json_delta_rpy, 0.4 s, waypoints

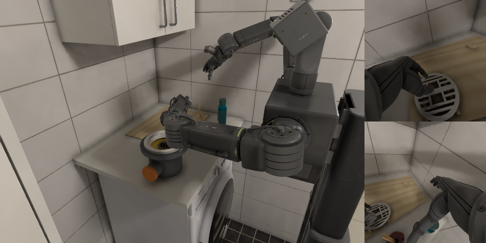R 464 -302 1217, 29 18 -94, 51 -86 0, 81, tips 12 -31 89, 18 110 90, 4 110 91, -10 111 87, -26 105 70. L 610 -181 989, 6 -42 -91, -99 -13 0, 13, tips 13 -21 104, 13 -57 105, 5 -37 63, -8 -34 56, -18 -33 50. Base. Camera 66 705 1538, 42 -78 -46, -89 -46 -3

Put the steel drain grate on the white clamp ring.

{"right": {"position": {"x": 0.1, "y": 0.4, "z": 0.4}, "rotation": {"roll": -0.1, "pitch": 0.0, "yaw": 0.0}, "thumb": {"thumb_x": -0.1, "thumb_y": -0.1, "thumb_z": -0.1}, "index": {"index_x": 0.0, "index_y": -0.6, "index_z": 0.9}, "middle": {"middle_x": 0.0, "middle_y": 0.0, "middle_z": -0.1}, "ring": {"ring_x": 0.0, "ring_y": -0.6, "ring_z": 0.1}, "little": {"little_x": -0.3, "little_y": 0.1, "little_z": -0.2}}, "left": {"position": {"x": -5.3, "y": -7.9, "z": -50.7}, "rotation": {"roll": -0.5, "pitch": 0.0, "yaw": -0.2}, "thumb": {"thumb_x": -0.4, "thumb_y": -0.1, "thumb_z": 0.0}, "index": {"index_x": 0.3, "index_y": -1.0, "index_z": 0.4}, "middle": {"middle_x": -0.1, "middle_y": 0.9, "middle_z": 0.1}, "ring": {"ring_x": -0.1, "ring_y": 0.0, "ring_z": -0.5}, "little": {"little_x": -0.6, "little_y": 0.0, "little_z": 0.8}}, "base": {"forward": 0.1, "left": 0.0, "turn_left": 0.0}}
